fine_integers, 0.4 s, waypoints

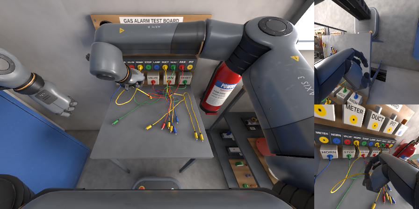R 500 117 961, 16 22 -96, 78 -63 -2, 0, tips 19 41 107, 25 56 108, 6 45 64, -14 43 56. L 408 372 954, 62 30 -72, 44 63 64, 6, tips 17 -30 107, 25 -63 109, 6 -44 75, -13 -40 67. Base. Head 0 50. Camera 128 0 1282, 65 0 -76, 0 -100 0
50015,11739,96102,-26967,-12813,-3638,0,1880,4139,10677,2472,5558,10849,560,4484,6352,-1357,4304,5649,40768,37172,95428,9075,23526,7421,630,1691,-3048,10724,2540,-6274,10858,560,-4383,7512,-1310,-4027,6682,0,0,0,-13,8685

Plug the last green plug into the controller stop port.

44653,11718,99094,-27638,-11678,-3665,0,1983,5408,9934,2370,4283,9998,560,4493,6354,-1349,4313,5652,40756,37188,95431,9072,23524,7424,675,1684,-3058,10722,2525,-6282,10854,560,-4390,7565,-1312,-4026,6692,0,0,1,-20,8685
